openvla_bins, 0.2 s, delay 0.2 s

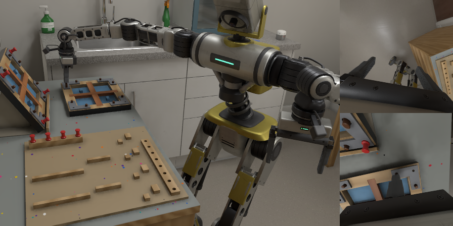R -479 -155 1600, -12 90 42, -37 -43 82, 0. L 303 121 842, -5 89 45, -95 -18 24, 110. Base. Camera 671, 6 -89 -45

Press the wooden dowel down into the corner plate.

128 133 131 128 128 128 1 128 128 128 128 128 128 255 128 128 128
